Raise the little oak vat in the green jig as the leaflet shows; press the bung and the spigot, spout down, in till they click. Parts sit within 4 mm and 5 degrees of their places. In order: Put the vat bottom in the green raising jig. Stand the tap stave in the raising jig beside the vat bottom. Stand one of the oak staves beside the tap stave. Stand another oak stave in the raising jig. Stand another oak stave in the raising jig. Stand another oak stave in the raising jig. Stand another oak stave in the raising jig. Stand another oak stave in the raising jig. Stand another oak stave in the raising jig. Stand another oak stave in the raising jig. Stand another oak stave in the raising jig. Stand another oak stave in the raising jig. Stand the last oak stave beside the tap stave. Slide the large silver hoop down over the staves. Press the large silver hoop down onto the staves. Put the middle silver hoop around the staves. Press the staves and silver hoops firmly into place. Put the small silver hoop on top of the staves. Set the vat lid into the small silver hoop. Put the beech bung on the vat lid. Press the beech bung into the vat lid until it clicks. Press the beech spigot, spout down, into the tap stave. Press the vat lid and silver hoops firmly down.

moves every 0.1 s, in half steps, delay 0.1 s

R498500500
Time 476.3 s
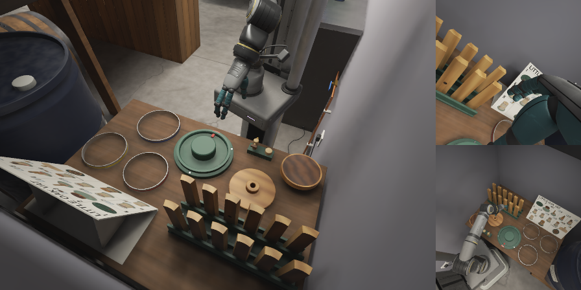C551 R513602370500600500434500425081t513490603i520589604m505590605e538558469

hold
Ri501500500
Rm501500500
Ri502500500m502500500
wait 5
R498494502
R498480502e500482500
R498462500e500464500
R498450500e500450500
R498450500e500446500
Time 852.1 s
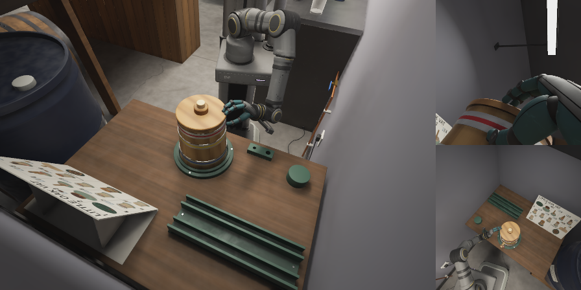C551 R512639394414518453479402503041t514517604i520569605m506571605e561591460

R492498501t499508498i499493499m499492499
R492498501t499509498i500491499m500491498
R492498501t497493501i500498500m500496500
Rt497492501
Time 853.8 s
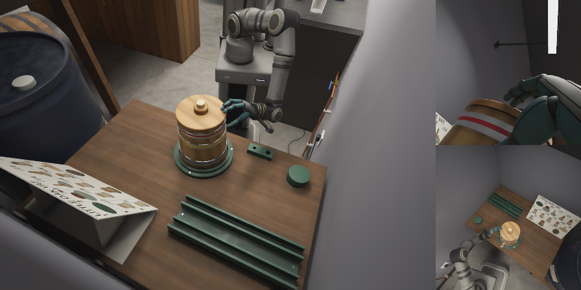C551 R512638394414520453476403503067t509496604i520576606m505576605e560589461

R489496502497504465500
R490498500497504465500
R490498500496504473500t501505500i500496500m500496500
R492498501499502484500t501504500i500499500m500498500
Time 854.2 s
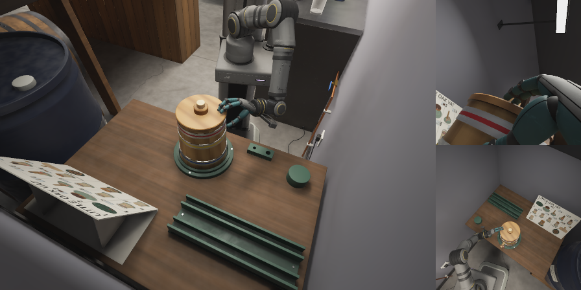C551 R510638395418535454458409505062t512502604i520576606m505576605e557583463

Rt501508500i500497500m500496499
R494500501502500500500t501511500i499496500m500494499
Rt500511500i499495500
Rt500497500i500500499m500498501
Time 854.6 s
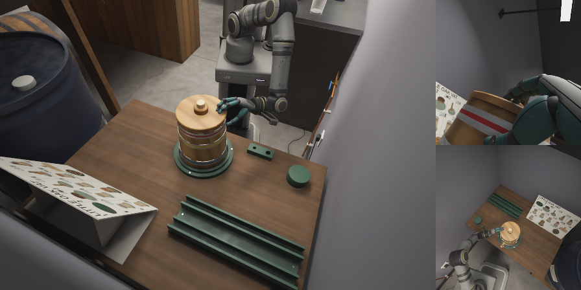C551 R510638395420540455452412506050t513511605i520572606m505574605e556580463

Rt499495500i500501500m500498501
Rt499494500m500497501
Rt499497500
Rt500499500m500496500
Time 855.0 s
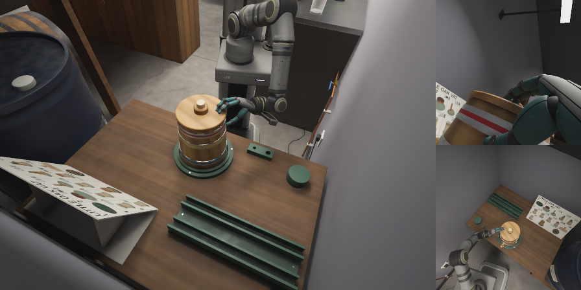C551 R510638395420540455453412505055t513506605i520572605m506574606e556580463

Rt500502500i500498500m500499500
R496500499498500498500t500504500i500496500m500500499
R496498499499500496500i500496500
R496498499499500494500t500504500i500501500
R496496499499500494500t500502500i500499500m499498500
R496496499499498494500t500507500i500497500m499495500
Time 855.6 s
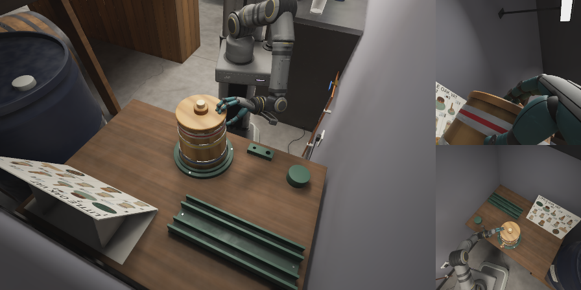C551 R509638395421541455451413506052t513509605i520571605m506575605e556580464

R496496501497498493500t501512499i500493500m499493500
hold
Rt501514498i500493499m500492499
Rt500514498i499493499m500491499
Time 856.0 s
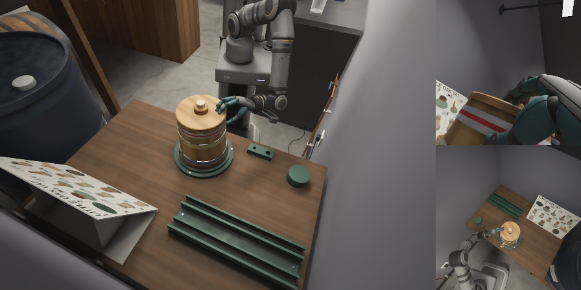C551 R509638395423543454448415506047t513511605i520568606m505573605e555578464

R496500499i499493499
Rt499499500i500501500m500495500
Rt499498500m500494500
R496500499t500505500i500497500m500497500
R496500499500500498500t500510499i499496500
R496500499499500496500
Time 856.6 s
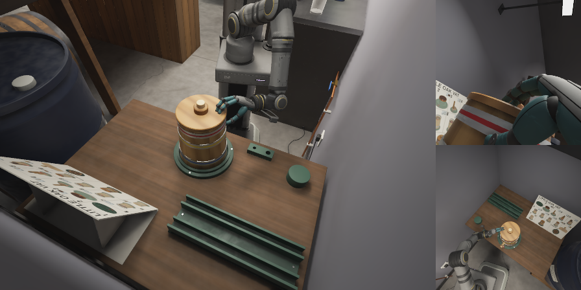C551 R509637395423543454448415507047t513510605i520568605m506572605e555578464

R496498499499498494500t500509499
Rt500508499
hold
Rm499496499
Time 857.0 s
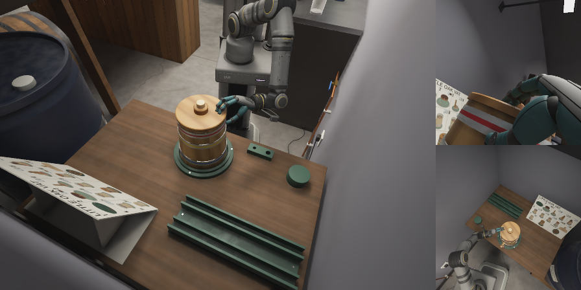C551 R509637395424545453446416507044t514513604i520567605m506572605e554577465

Ri500496499
hold
Ri500496500m500496500
Ri500497500
Rt499502500i500500501m500498500
Rt499495500i500506500m500502500
Rt499490500i500509500m500504500
R498500500t499489500i500509500m500504500
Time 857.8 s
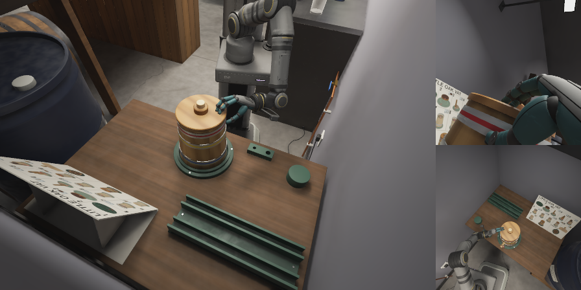C551 R509637395424545453446416507045t514513604i520567606m506572605e554577465

R498500500t499491500i500505500m500503500
Rt499497500
hold
Rt500501500
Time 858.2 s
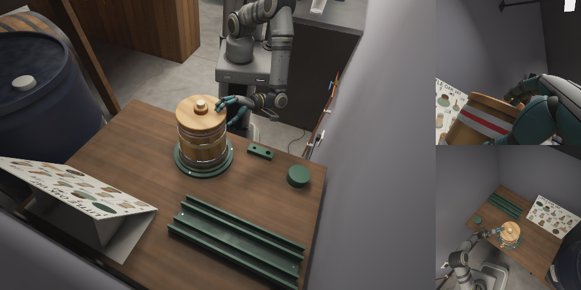C551 R509637395424545453446416507061t513503604i520576606m506576605e554577465

hold
R500498500
hold
R504498501t500497500i500503500m500503500
R515492504t500495500i500505500m500505500
R531486509
R543480513
R548478514
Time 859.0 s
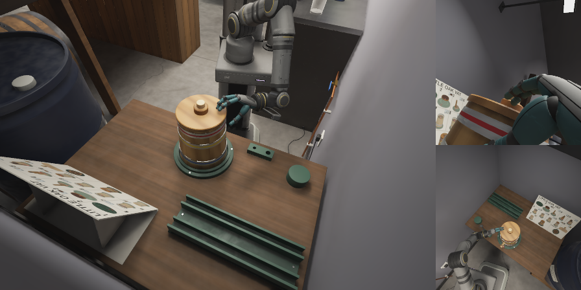C551 R512636395424545453446416507069t512499604i520580606m506580605e555576466

R548478514
R543480513
R529486509
hold
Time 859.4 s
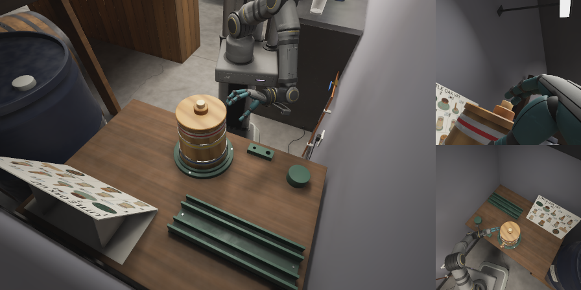C551 R521632398424545453446416506071t512498604i520580606m506581605e557573469

hold
hold
hold
Rt500497500i500505499m500502500
Rt500487497i499515494m499510497
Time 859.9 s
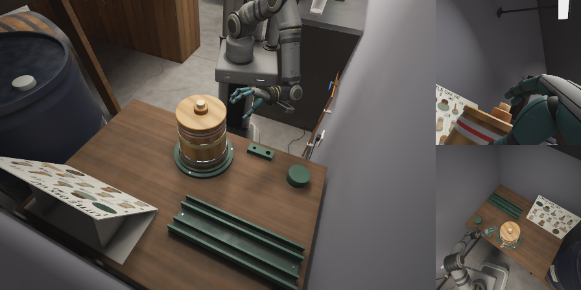C551 R522632398424545453446416507071t512498604i520581606m506581605e557573470

Rt500478492i498523489m499517494
Rt499476487i498523486m498524488
Rt499483488i499516489
Rm499514491
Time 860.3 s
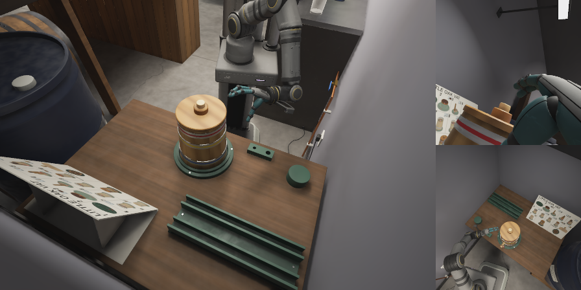C551 R522632398424545453446416507081t512472594i518607592m504604595e557573470

Rt501497495
hold
R500500502502500500500t501502502i499498502m500497503
R509502522511494508500t500504505i499492507m500495505
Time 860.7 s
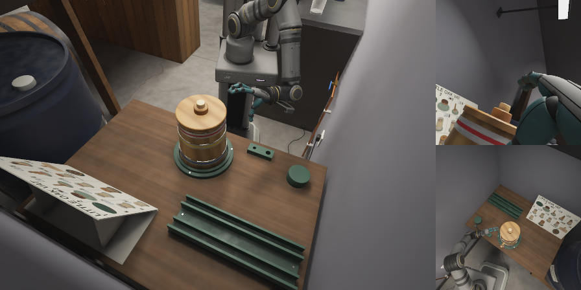C551 R522632398424545453446416507081t513469589i518610590m504611591e557573470

R517508543523488518500i500495504m500495504
R512514565536480530500t500503503i500494504m500494504
R496522576543478535500t500502501i500496503m500494504
R466526572541478533500t500502501
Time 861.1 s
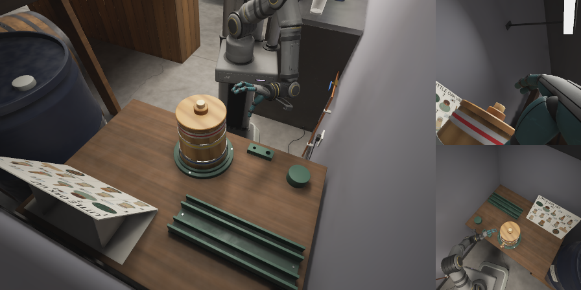C551 R524633406423543453456411491081t513474594i518603595m504604596e559571472

R440528561534482526500t500503502
R428526547525488520500t500504502
R432524536520492515500t500501500i500497501m500499500
R454514521t500505503i500494503m500497501
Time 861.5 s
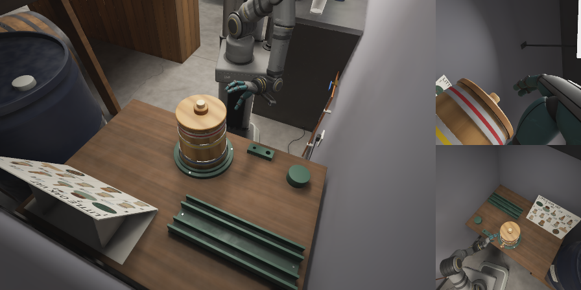C551 R515638416421540453472409470081t513477596i518600598m504600599e558569474

R476508510t500500501i500499500m499500500
R491502503502500500500t500500501i500502499m500501500
hold
hold
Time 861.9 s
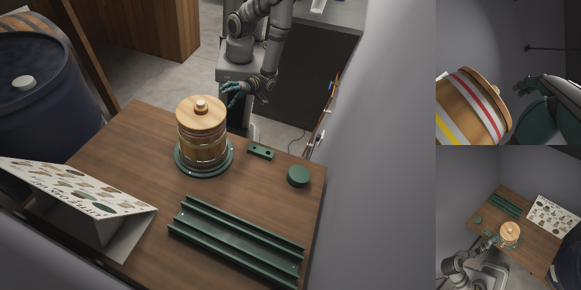C551 R511639418421540453475409466081t513478598i518599598m503600599e557569473

R489504492
R478510486
R470514483
R469514481
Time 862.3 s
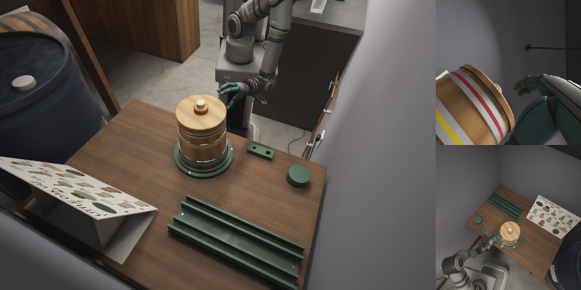C551 R509640416421540454475410466081t513478598i518600598m504600599e557570473

R468514483
R468514483
R470514483
R470512483t500503501i500498502m500497502
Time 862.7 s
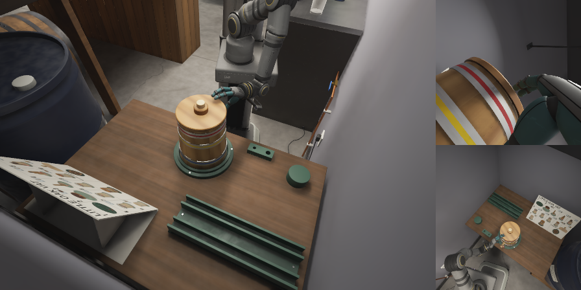C551 R504643413421540454475410466081t513478597i518600598m504600599e556573469

R474510484i500499500m500499500
R480508487498498500500t500508503i500495502m500497501
Rt500502501i500498501m500499500
Rt500504502i500496503m500498501
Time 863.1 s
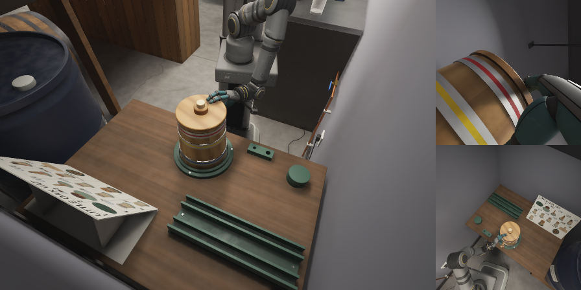C551 R500644411421539453475409466081t513483599i517597599m504598600e555575467

Rt500508503i500492503m500496501
Rt500506502i500493503m500497501
Rt500502500i500497501m500499500
Rt501497499i500501500m500502500
Rt501503501i500497501m500501500
Rt500511504i500492503m500498501
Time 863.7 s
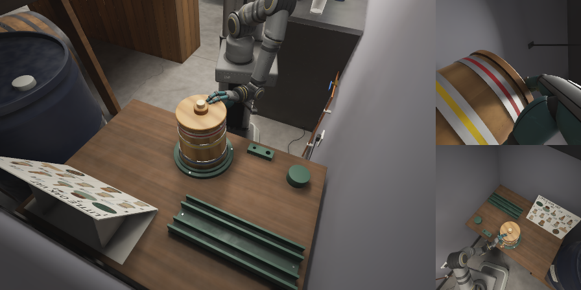C551 R500644411421539453475409466081t513483600i517597600m504597601e555576466

Rt500506502i500495502m500499500
R498498498m500499501
Ri500495502
hold
R496498499t501506502m500499500
hold
Rm500499500
hold
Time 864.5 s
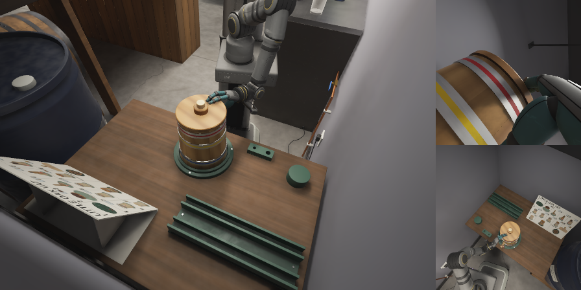C551 R500644411421540453475409466081t513484600i517595600m504595601e555575466

hold
hold
hold
hold
R498498498
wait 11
R498496500
R498496500502500502500
R500496498t501505501i500497501
R500498498t501505502
R500498498500502502500
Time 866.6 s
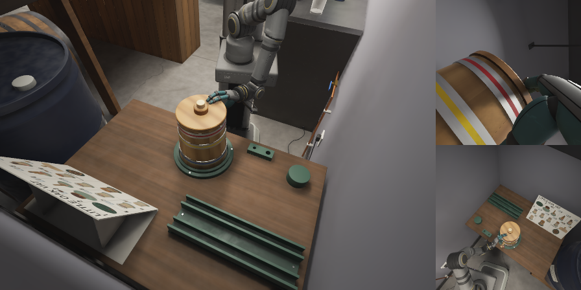C551 R500644411421539453476409465081t513485600i517594601m504595602e555575467

R500500498498500502500t500504501i500497501
R500500498498500502500
R500500498t501505502
R500500498500500502500
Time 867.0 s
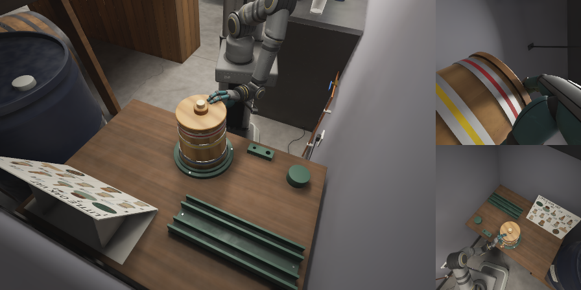C551 R501644411420538453476409466081t511486601i517594601m504595602e555575467

R500500500i500498501
R500500500500500502500
Ri501497501m500499500
Rt501504501i501497502m500499501
R498500498
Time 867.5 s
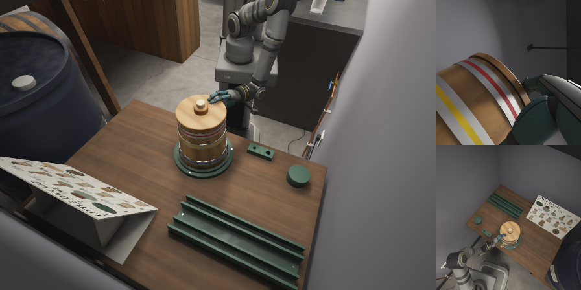C551 R501643411420538453477409466081t511487601i517593601m504594602e555575467

Rm500499501
Rt501504502i500496502m500498501
hold
Rt502504502i500495502
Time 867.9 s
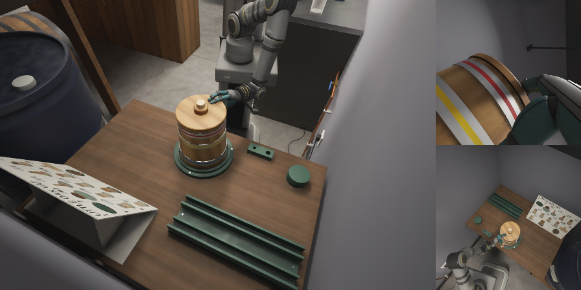C551 R502643411420537453477409466081t511488602i517593602m504592603e556575467

Rt502505502m500498501
Rt502506502i500495502
Ri500495502
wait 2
R496502499t502504501i500496501
R498502500t501499499i501501499m500504498
R498502502t502493496i501506496m500508496
R502498502t502490495i501507495m500509495
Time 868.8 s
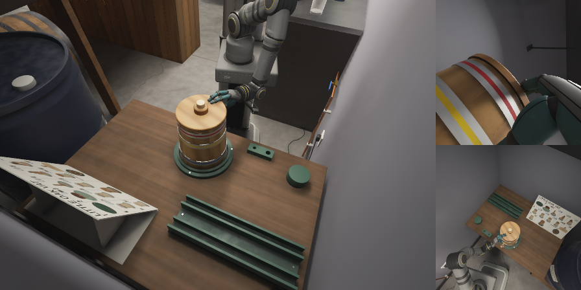C551 R502643411420538453477409466081t511488602i517593602m504592603e556575467

R513486508t501490495i500507496
R526472514t499499500i500497502m500496502
R534458518501502496500t500511505i500490506m500489506
R532448513504506488500i500487507m500488506
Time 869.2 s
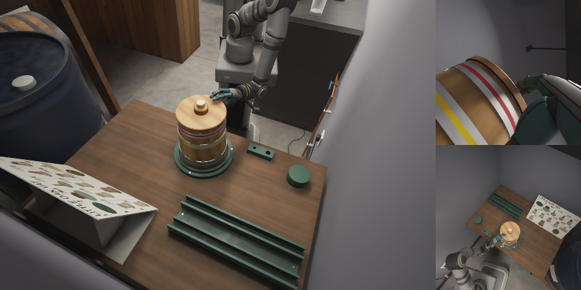C551 R504641413420538453477409466081t512480598i518598599m504598601e556572470

R520432501509516467500t501509504i500488504m500489503
R508418487515526442500i500489502m500490501
R500406476521532422500t500503501m500494500
R493402468522536410500t500508501i500495500m500494500
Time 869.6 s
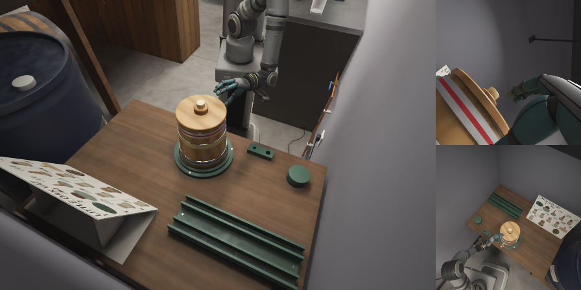C551 R508632413424551461461415465081t513490603i518583605m504585605e550561480

R476412460523536406500t500508501i500496500m500495500
R456428448523534408500t500507500m500495500
R431456440522532414500t500504500i500499500m500499500
R413482436519528422500t500506500i500496500m500498500
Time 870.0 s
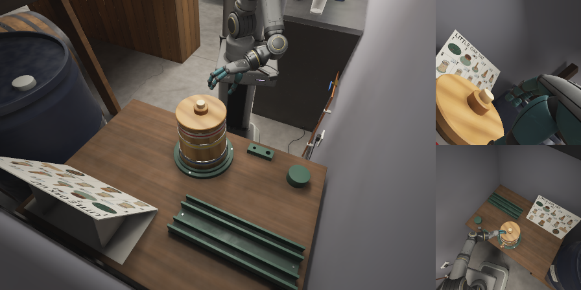C551 R505619408454588484418452470067t513499604i518577605m504578605e538552494

R410498439515524433500t500502500i500499500m500499500
R419504447513518445500
R445504465508512463500
Ri500501500
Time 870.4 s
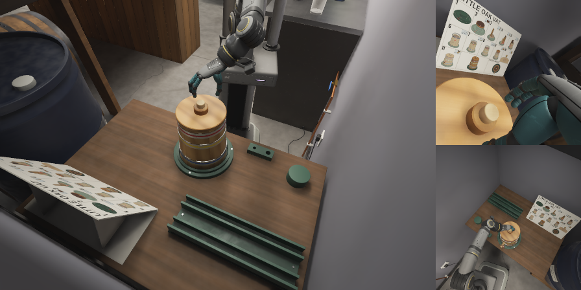C551 R492617398495600499402495482062t513502604i518576605m504577605e532557481

hold
hold
hold
R498516500
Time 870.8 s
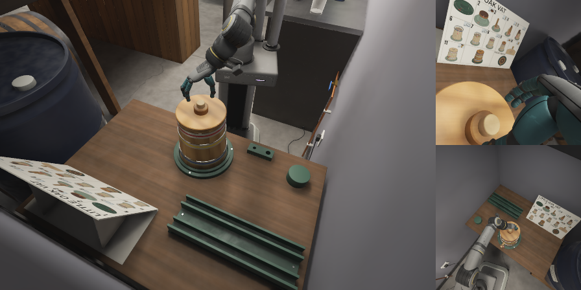C551 R490617397501600500401501483062t513502604i518576605m504577605e531558480

R500530500
R500544500
R500546500
R500546502
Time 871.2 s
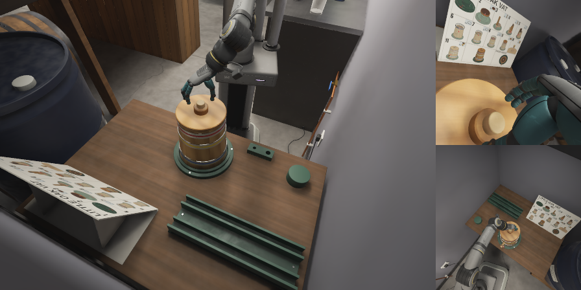C551 R490621397500600500401500483062t513502604i518576605m504577605e531558479

R500544502e510506489
R500532502
R500516500
hold
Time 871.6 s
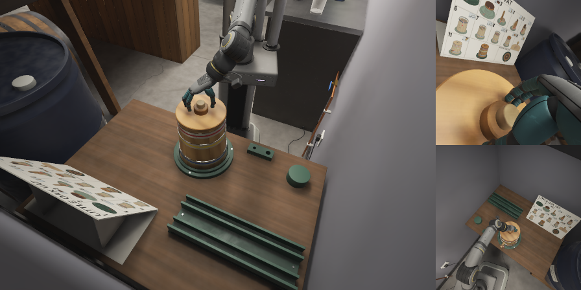C551 R490629397500600500401500483062t513502604i518576605m504577605e532559477

Rt500504500i500497500m500497500
Rt500509500i500491500m500491500
Rt500513500i500488500m500488500
Rt500507500i500492500m500492500
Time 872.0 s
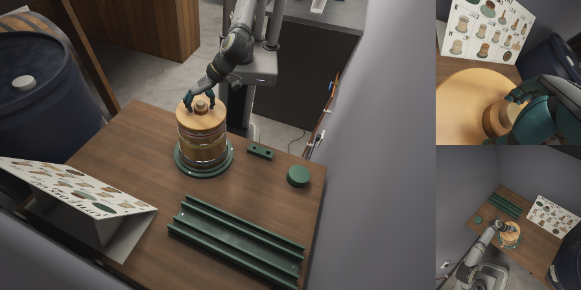C551 R490629397500600500401500483052t513507604i518571605m504571605e532559477

Rt500506500i500497500m500499500
Rt500511498i500494499m500498499
Rt501518497i500490499m500496499
R498500500t501518497i500489498m500494499
Rt501519497i499486498m500492499
R498502500
R498504500
R502504500t502520496
R506504501
R508504501
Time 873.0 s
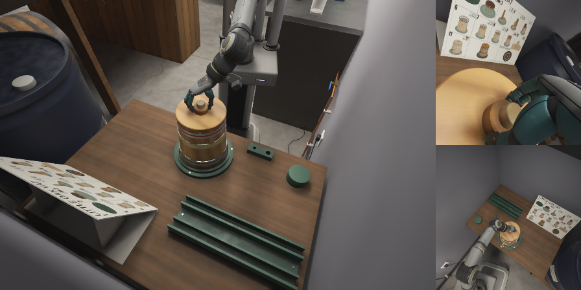C551 R490629397500600500401500483041t513513604i518566605m503566605e532559477

R510504500
hold
R508504499
hold
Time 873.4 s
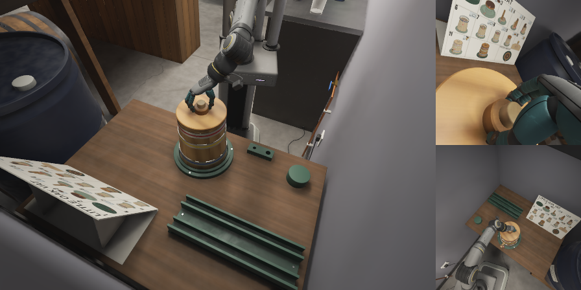C551 R491629397500600500401500484040t513515604i518567605m503567605e532559477

hold
R508504499t501517496
hold
R510504500
R512504498
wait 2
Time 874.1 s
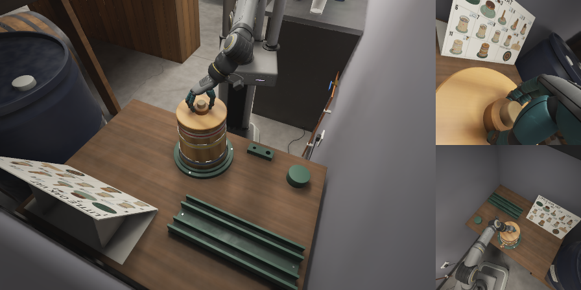C551 R491629397500600500401500484040t513516604i518568605m503568605e533559477

Rt502515497i500483497m501490498
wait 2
R511504498
hold
R507502497
R502502498
R496500499
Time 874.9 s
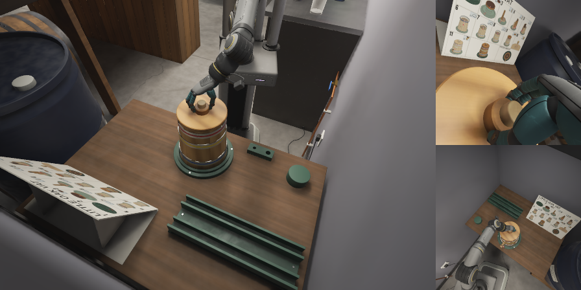C551 R491629397500600500401500484040t513516604i518568605m504568605e533559477

R494500499t501512498i499487498m500492498
R494500499t500504500i500496500m500498500
Rt500501500i500502500m500502500
Rt500500499i500503500m500503500
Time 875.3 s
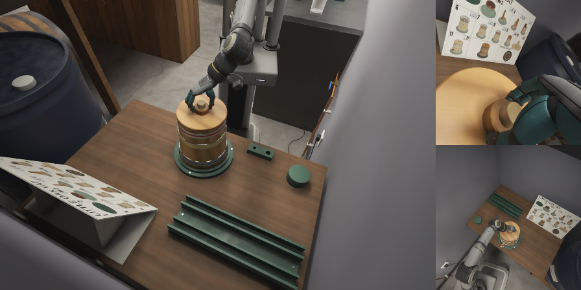C551 R491629397500600500401500483042t513513604i518567605m503567605e532559477

Rt500500499i500503500m500503500
Rt500499500i500503500m500503500
Rt500494500i500506500m500506500
Rt500489500i500506500m500506500
Rt500491500i500503500m500503500
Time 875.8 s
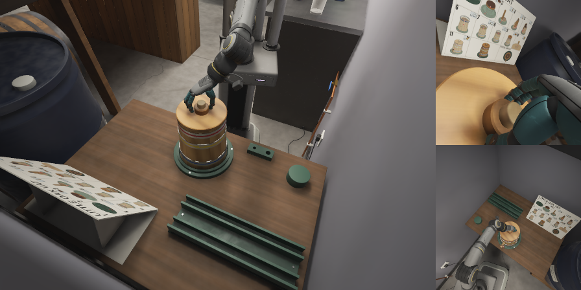C551 R491629397500600500401500483055t512508604i518575605m503575605e532559477

Rt500495500m500501500
R498496500
R498484500
R498468500
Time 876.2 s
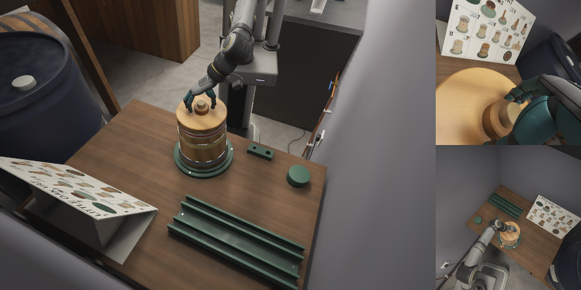C551 R490629397500600500401500483061t512503604i518576605m503576605e532559477

R498456500
R496450501
R496452501
R496456499
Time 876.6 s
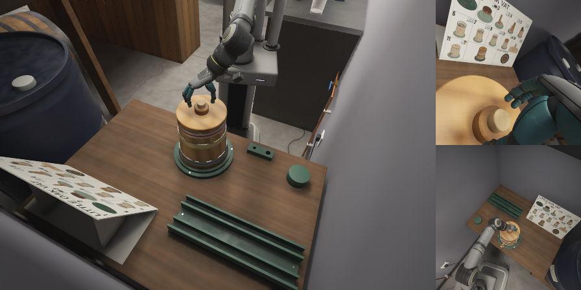C551 R490621397500600500401500483061t512503604i518576605m503576605e531558479

R498470500
R498484500
hold
R498498500
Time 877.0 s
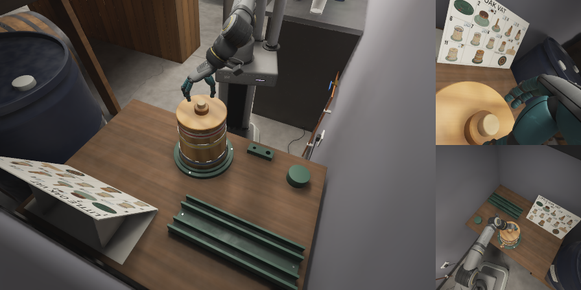C551 R490617397500600500401500483061t512503604i518576605m503576605e531557480

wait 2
R507482505501498506500
R520468515504492513500
R549470534511484532500
R576484555517476547500
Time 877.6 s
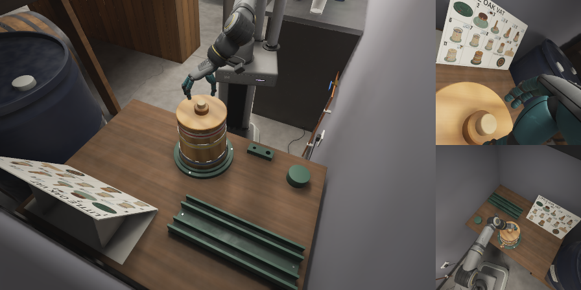C551 R492614398496600501402496481061t512503604i518576605m503576605e533556483

R595498568521470560500
R602504573520466564500
R600518573522464568500
R598532570523462573500
